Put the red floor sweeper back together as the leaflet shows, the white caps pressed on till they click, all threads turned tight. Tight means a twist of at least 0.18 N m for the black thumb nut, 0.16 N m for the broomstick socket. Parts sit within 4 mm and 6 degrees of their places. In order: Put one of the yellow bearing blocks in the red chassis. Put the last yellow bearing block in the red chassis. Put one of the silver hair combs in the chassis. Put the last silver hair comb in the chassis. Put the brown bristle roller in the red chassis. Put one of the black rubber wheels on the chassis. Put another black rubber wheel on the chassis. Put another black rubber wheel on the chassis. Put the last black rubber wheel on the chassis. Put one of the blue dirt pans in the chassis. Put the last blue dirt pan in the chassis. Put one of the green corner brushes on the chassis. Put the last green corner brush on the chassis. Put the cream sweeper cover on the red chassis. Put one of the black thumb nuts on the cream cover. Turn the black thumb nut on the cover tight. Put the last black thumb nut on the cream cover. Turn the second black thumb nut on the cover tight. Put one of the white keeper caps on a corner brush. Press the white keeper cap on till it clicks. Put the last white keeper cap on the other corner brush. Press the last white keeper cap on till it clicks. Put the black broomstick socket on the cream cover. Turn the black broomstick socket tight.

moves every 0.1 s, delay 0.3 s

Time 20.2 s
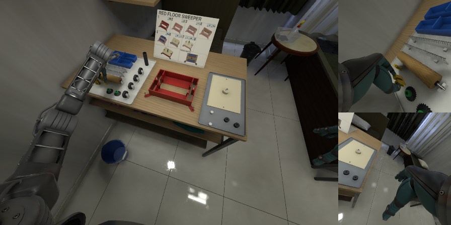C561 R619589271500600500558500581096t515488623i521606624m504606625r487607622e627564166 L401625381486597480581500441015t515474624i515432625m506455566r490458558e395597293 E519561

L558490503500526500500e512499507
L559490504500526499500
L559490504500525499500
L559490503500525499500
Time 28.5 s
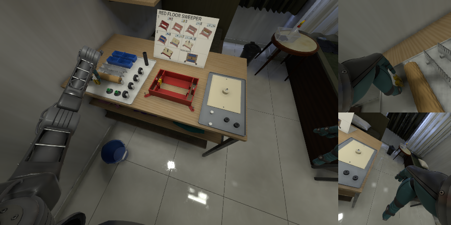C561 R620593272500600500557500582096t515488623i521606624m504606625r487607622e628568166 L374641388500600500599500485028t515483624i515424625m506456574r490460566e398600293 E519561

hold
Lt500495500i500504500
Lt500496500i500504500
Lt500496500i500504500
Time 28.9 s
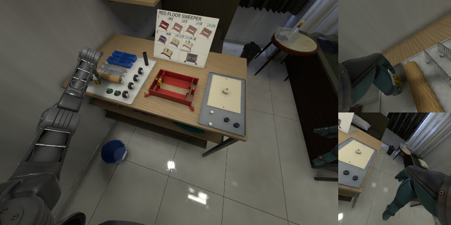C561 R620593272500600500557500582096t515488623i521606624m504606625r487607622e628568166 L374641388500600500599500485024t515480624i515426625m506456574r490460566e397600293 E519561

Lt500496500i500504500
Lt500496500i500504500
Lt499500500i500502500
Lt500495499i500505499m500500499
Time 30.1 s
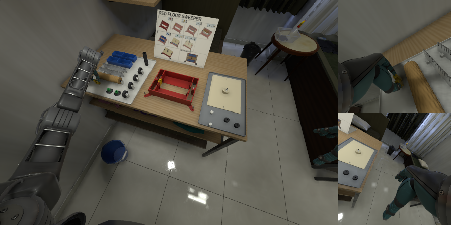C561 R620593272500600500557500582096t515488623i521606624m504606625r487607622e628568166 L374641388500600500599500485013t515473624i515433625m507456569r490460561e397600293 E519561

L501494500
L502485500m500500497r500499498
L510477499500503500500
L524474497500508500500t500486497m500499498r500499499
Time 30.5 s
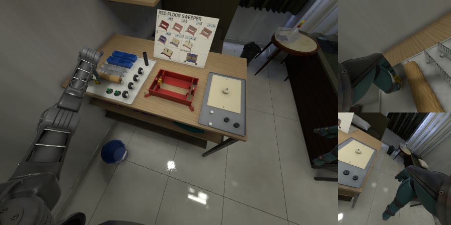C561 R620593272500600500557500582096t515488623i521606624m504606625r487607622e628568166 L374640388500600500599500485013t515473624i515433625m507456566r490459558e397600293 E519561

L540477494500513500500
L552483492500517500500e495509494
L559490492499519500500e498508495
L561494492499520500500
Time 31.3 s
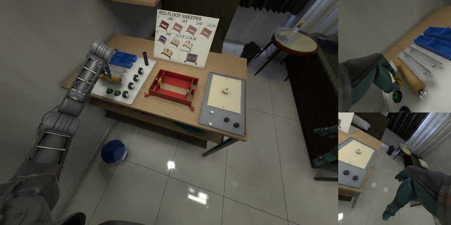C561 R620592272500600500557500582096t515488623i521606624m504606625r487607622e628568166 L411627384499600501585501447014t514473624i515433625m507455563r490458556e396604290 E519561

L560495493500520500500
L560496492500520499500e516503505
L561497492500519499500e517501506
L561496492500519500500
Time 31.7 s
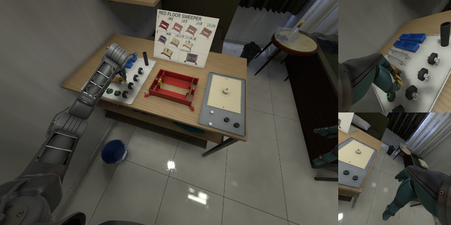C561 R620592272500600500557500582096t515488623i521606624m504606625r487607622e628568166 L433625382499600500569501428014t514473624i515433625m507455563r490458556e402608291 E519561

L561496492500520500500
L561496492500520499500
L560497492500520499500
L560496493500519500500
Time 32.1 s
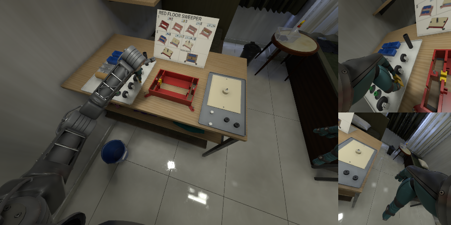C561 R620593272500600500557500582096t515488623i521606624m504606625r487607622e628568166 L462624378499600500543501410014t514473624i515433625m507455563r490458556e411608294 E519561

L560496493500519500500
L561496492500520500500e529494507
L560496492500520500500e529492506
L560495492500519499500e532491505
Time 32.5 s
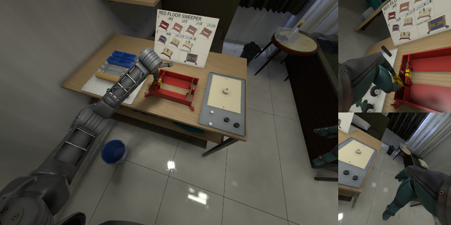C561 R620593272500600500557500582096t515488623i521606624m504606625r487607622e628568166 L483622376500600500520500402014t514473624i515433625m507455563r490458556e422608296 E519561

L561496492500519499500
L561499492500520500500
L556501493500518500500
L549505494500516499500
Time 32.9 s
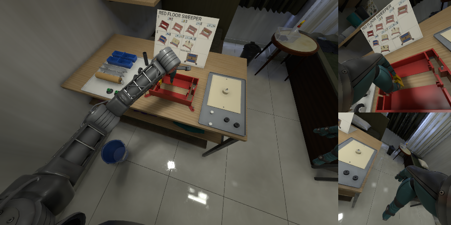C561 R620593272500600500557500582096t515488623i521606624m504606625r487607622e628568166 L508621373500600500492500400014t514473624i515433625m507455563r490458556e436604299 E519561

L536510496500512499500
L521515497500507499500
L509513499
L502508500501501500500
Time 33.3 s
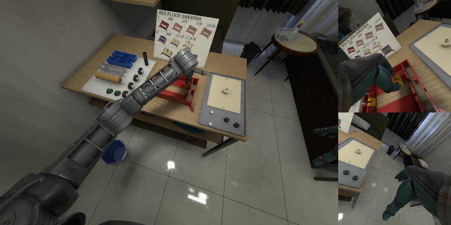C561 R619589271500600500558500581096t515488623i521606624m504606625r487607622e627564166 L529619370500600500468500405014t514473624i515433625m507455563r490458556e448597299 E519561

hold
hold
hold
L500501500500499499500
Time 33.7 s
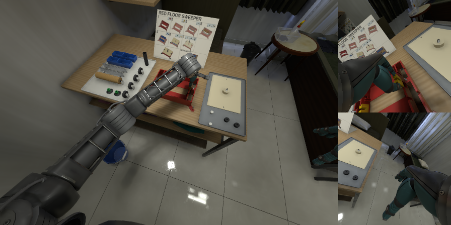C561 R620593272500600500557500582096t515488623i521606624m504606625r487607622e628568166 L531626370500600501467500406014t514473624i515433625m507455563r490458556e449603297 E519561

hold
L500502500500499499500
L500503500
L500504500
L500503499
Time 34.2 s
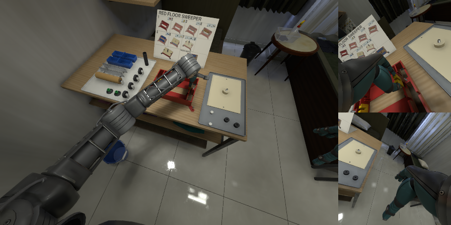C561 R619589271500600500558500581096t515488623i521606624m504606625r487607622e627564166 L531623370501600501467501406014t514473624i515433625m507455563r490458556e449599298 E519561

L500503499
L500504500
L500505500
L500506500
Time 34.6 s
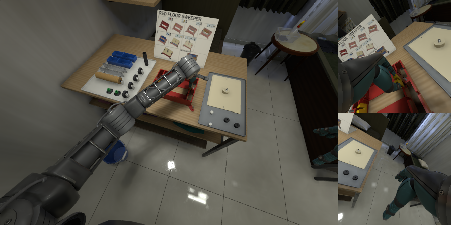C561 R619589271500600500558500581096t515488623i521606624m504606625r487607622e627564166 L532624370501600501467501406014t514473624i515433625m507455563r490458556e449600298 E519561

L500506500
L500506500
L500505500
L500506500
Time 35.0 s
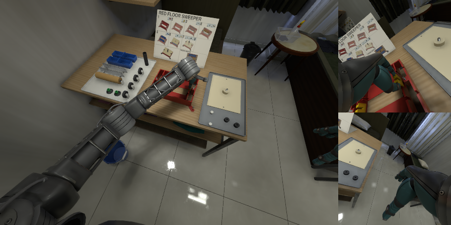C561 R619589271500600500558500581096t515488623i521606624m504606625r487607622e627564166 L532626370501600500467501406014t514473624i515433625m507455563r490458556e448601297 E519561

L500506500
L500506500
L500504500
L500503500
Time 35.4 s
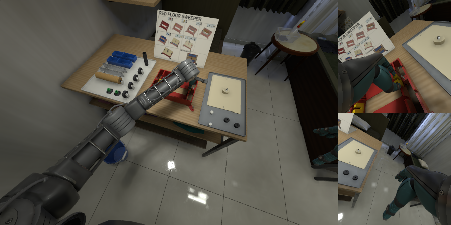C561 R619589271500600500558500581096t515488623i521606624m504606625r487607622e627564166 L532629370501600501467501406014t514473624i515433625m507455563r490458556e448602297 E519561

L500502500
hold
hold
hold
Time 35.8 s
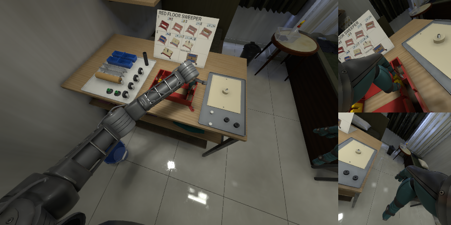C561 R619589271500600500558500581096t515488623i521606624m504606625r487607622e627564166 L532630370501600501467501406014t514473624i515433625m507455563r490458556e448602297 E519561

Lt500493498i501507498
Lt500499500i500501500
Lt500502500i500498500
Lt500504500i500496500
Lt500504500i500496500
Lt500504500m500500501
Lm500501505r500501505
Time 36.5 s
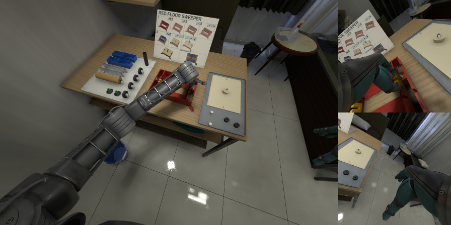C561 R619589271500600500558500581096t515488623i521606624m504606625r487607622e627564166 L532630370501600501467501406018t514475624i515430625m507455563r490458556e448602297 E519561

Lt501502500m500500506r500502506
L500495500t501501500m500500506r500502506
L500484500m500500506r500501505
L500472501m500501504
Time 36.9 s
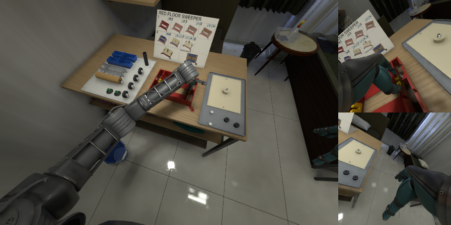C561 R619589271500600500558500581096t515488623i521606624m504606625r487607622e627564166 L532630370501600501467501406022t514479624i514427625m507456567r490459560e448602297 E519561

L500464501m500501503e501483508
L500464500
L500471500r500500501
L500482500
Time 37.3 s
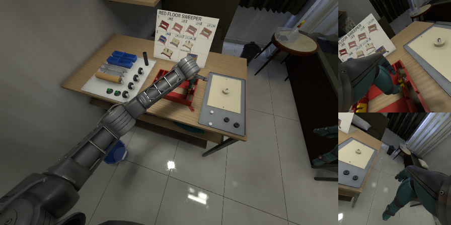C561 R619589271500600500558500581096t515488623i521606624m504606625r487607622e627564166 L532621370501600501467501406022t515479624i515427625m507457573r490460565e449598299 E519561

L500492500
L500498500
hold
hold
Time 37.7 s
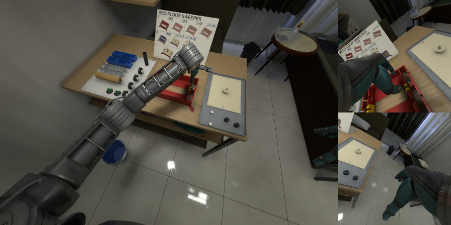C561 R620592272500600500557500582096t515488623i521606624m504606625r487607622e628568166 L531616370501600501468501405022t515479624i515427625m507457574r490460566e450598299 E519561

B500503495
B500512482
B500524464
B499535447
B497541438
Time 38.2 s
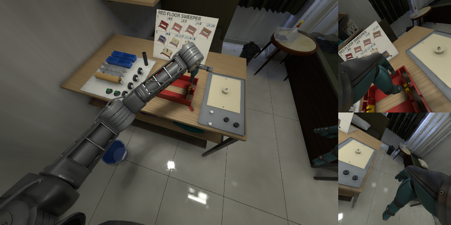C561 R620592270500600500559500581096t515488623i521606624m504606625r487607622e626568165 L533616370501600501466501406022t515479624i515427625m507457574r490460566e450598300 E519561

B496541437
B495536444
B495527457
B496515476
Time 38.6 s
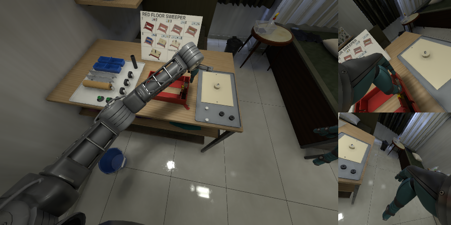C561 R619593264500600500561500579096t515488623i521606624m504606625r487607622e623568158 L534616366501600500464501407022t515479624i515427625m507457574r490460566e451598299 E519561

hold
hold
hold
hold
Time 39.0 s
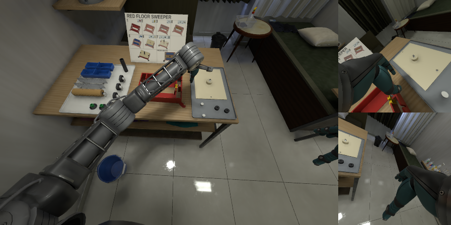C561 R624592268500600500558500581096t515488623i521606624m504606625r487607622e632567163 L537615367501600501467501406022t515479624i515427625m507457574r490460566e455597298 E519561

hold
hold
hold
hold
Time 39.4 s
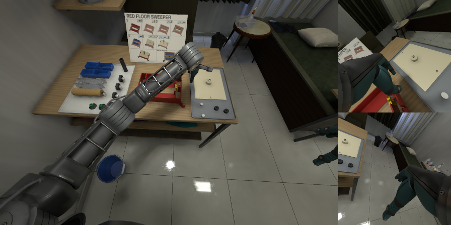C561 R624592268500600500558500581096t515488623i521606624m504606625r487607622e632567163 L537615367501600501467501406022t515479624i515427625m507457574r490460566e455597298 E519561

Lt500504501i501494501m499500506
Lt500515502i502486502m499497522
Lt500525500i505477501m497468545
Lt500527498i505474498m500446543
Li506483497m500449525
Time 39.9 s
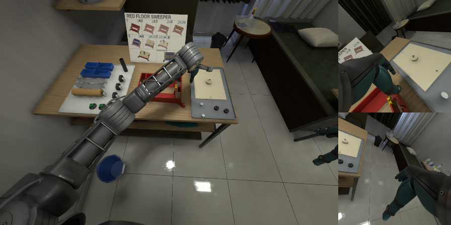C561 R624592268500600500558500581096t515488623i521606624m504606625r487607622e632567163 L537615368501600501467501406027t515482625i515423626m506457578r490460566e455597298 E519561

Lt500509498i505492498m503466506
Lm501484500
hold
L497500500t500493501i500507501m500508499
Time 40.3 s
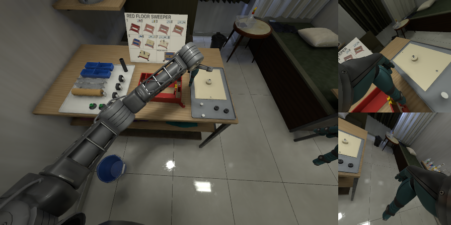C561 R624592268500600500558500581096t515488623i521606624m504606625r487607622e632567163 L537615368501600501467501406096t515511623i522395625m505401626r490460566e455597298 E519561

L487501502500499500500t500489501i500512501m500511500
L473502504t500485501i500511500m500512500
L457503506500498500500t500488500m500512500
L446504507500497500500t500488500i500508499m500512500
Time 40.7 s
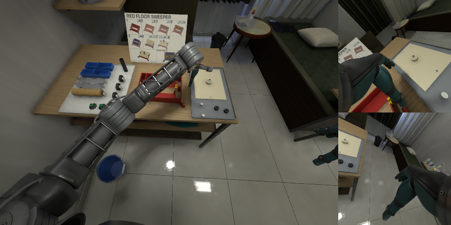C561 R624591268500600500558500581096t515488623i521606624m504606625r487607622e632567163 L536615368501600501467501406093t515508624i524400626m506400625r490460566e453598298 E519561

L439505509500497501500t500487500i500511500m500512500
L436505509499497501500t500487500i500512500m500512500
L435504509499497500500t500489500i500512500m500512500e451506494
L435504509500497500500t500491500i500512500m500512500
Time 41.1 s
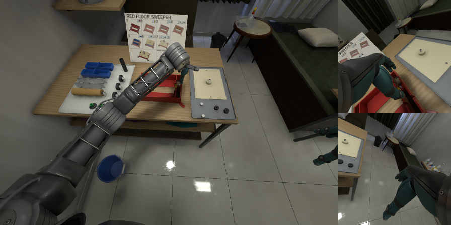C561 R624592268500600500558500581096t515488623i521606624m504606625r487607622e632567163 L514616371501600501471501404059t515489624i524415625m506417625r490460566e437603297 E519561

L434504510500497501500t500491500i500512500m500512500
L435505509500497501500t500491500i500511500m500505500
L435504509500497500500t500497500i500505500m500505500
L435504509500497500500t500496500i500504500
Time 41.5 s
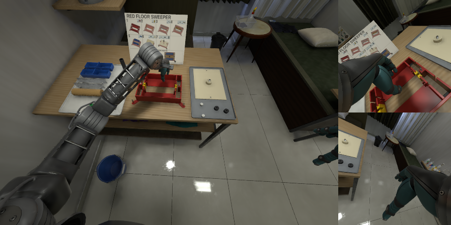C561 R624592268500600500558500581096t515488623i521606624m504606625r487607622e632567163 L487618375501600501475501403030t515476625i524430626m506432626r490460566e418606294 E519561

L434504510499497500500t500496499i500502499m500503499
L435504510499497500500t501488497i499506499m500506498r500499498
L435504510500496501500t500497499i500502499m500502499r500500499
L435505509500496501500t501494498i500504499m500503499r500500498
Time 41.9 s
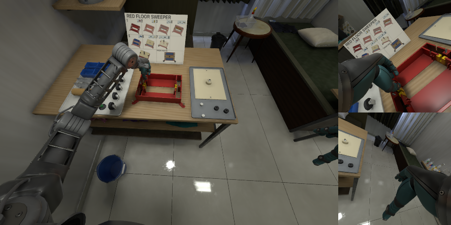C561 R624592268500600500558500581096t515488623i521606624m504606625r487607622e632567163 L464620378501600501478501402020t515471625i524436626m506437626r490460566e401605288 E519561

L435505509500497501500t499505502i501497501m500497501r500500501
L435504510500497500500i500497501e474488486
L435504510500497500500
L434504510500497500500
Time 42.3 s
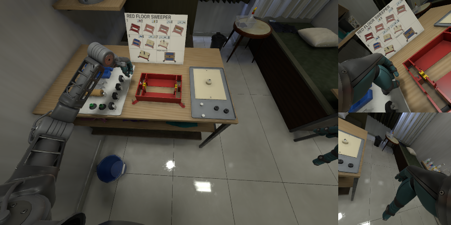C561 R624592268500600500558500581096t515488623i521606624m504606625r487607622e632567163 L437622382500600500483500401008t516464623i524441624m506440624r490460564e389603282 E519561

L435505509500497501500
L435504510500496501500
L434505510500496501500
L435506510500497500500
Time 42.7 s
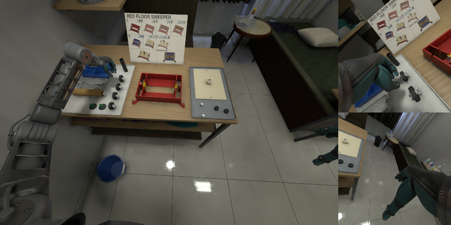C561 R624592268500600500558500581096t515488623i521606624m504606625r487607622e632567163 L406624386501600500488500401017t515469625i523437625m506438625r490460566e381598277 E519561

L441510508500497500500
L451513507500497501500
L468517505
L483518503
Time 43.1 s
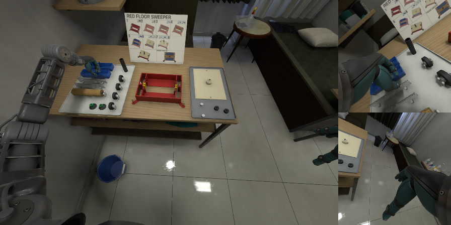C561 R624592268500600500558500581096t515488623i521606624m504606625r487607622e632567163 L383626390501600499492500400017t515469625i523437625m506438625r490460566e380595278 E519561

L494513501
hold
hold
L500500500
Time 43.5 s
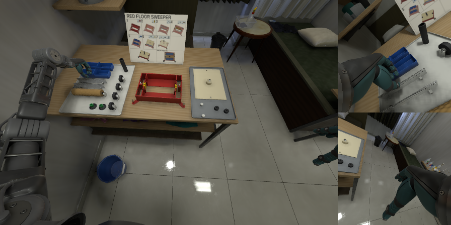C561 R624592268500600500558500581096t515488623i521606624m504606625r487607622e632567163 L371633391500600499493499400017t515469625i523437625m506438625r490460566e382595279 E519561

L500503500
L500507499
L499511499
L499513499
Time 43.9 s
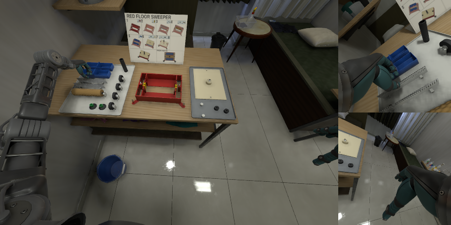C561 R624592268500600500558500581096t515488623i521606624m504606625r487607622e632567163 L371634391500600500494500400017t515469625i523437625m506438625r490460566e382595279 E519561

L500513499
L500512500
L500510500
L500507500
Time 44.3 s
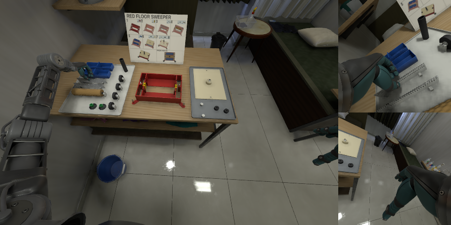C561 R624592268500600500558500581096t515488623i521606624m504606625r487607622e632567163 L371639391500600499494499400017t515469625i523437625m506438625r490460566e382597279 E519561

L501504500
hold
hold
Lt500493500i500505500m500504500
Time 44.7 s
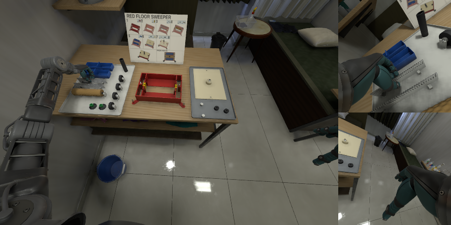C561 R624592268500600500558500581096t515488623i521606624m504606625r487607622e632567163 L371642391500600499494499400017t515469625i523437625m506438625r490460566e383598279 E519561

hold
Lt500493499i500505500m500505500
Lt500494499i500505500m500505500
Lt500495500i500505500m500505500
Li500505500m500505500
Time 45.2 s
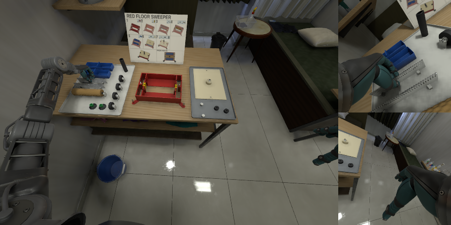C561 R624592268500600500558500581096t515488623i521606624m504606625r487607622e632567163 L371642391500600499494499400007t515463625i524441625m506441625r490460566e383598279 E519561

Lt501499499i500501499m500501499
Lt501494497i499502498m500502498r500500499
Lt501491496i499503498m500503498r500500497
hold
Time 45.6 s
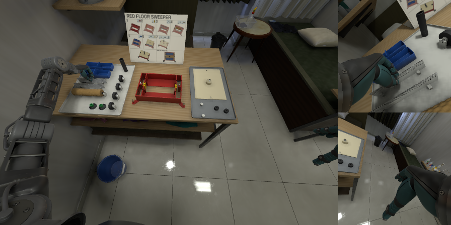C561 R624592268500600500558500581096t515488623i521606624m504606625r487607622e632567163 L371642391500600500494500400000t515461625i524446626m506445626r490460566e383598279 E519561

Li499504499r500500497
Lt501493498r500500497
hold
L500498500r500500497
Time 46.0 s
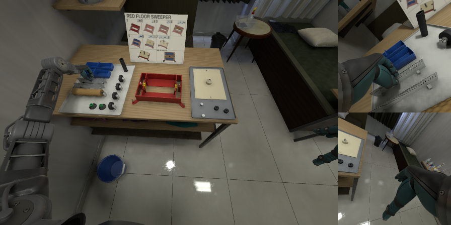C561 R624592268500600500558500581096t515488623i521606624m504606625r487607622e632567163 L371642391500600499494499400000t515459624i524445625m506445625r490459563e383598279 E519561

L500490500
L502480500r500499497
L514473499
L530473498
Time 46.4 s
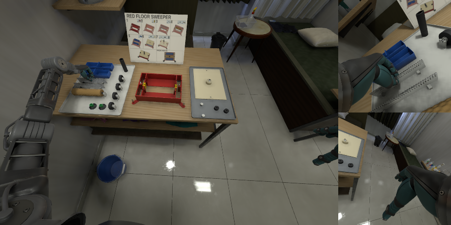C561 R624592268500600500558500581096t515488623i521606624m504606625r487607622e632567163 L371641391500600499494499400000t515459624i523445625m506445625r490459559e382597279 E519561

L546479497r500499499
L556486496
L561491496500501499500e503505500
L562493496
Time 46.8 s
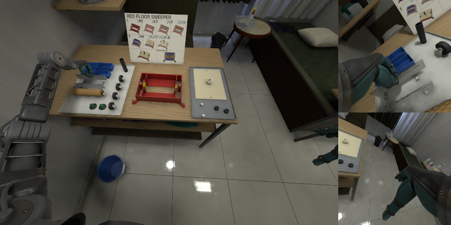C561 R624592268500600500558500581096t515488623i521606624m504606625r487607622e632567163 L379631390500600500494500400000t515459624i523445625m506445625r490458557e381597277 E519561

L561493496
L562494496
L562495495
L561494495
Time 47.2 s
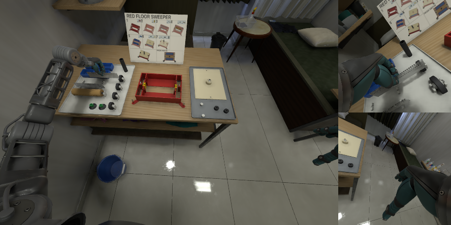C561 R624592268500600500558500581096t515488623i521606624m504606625r487607622e632567163 L403627389500600500493500400000t515459624i523445625m506445625r490458557e384599279 E519561

L561494496
L561494497
L561494496499501499500
L561493496
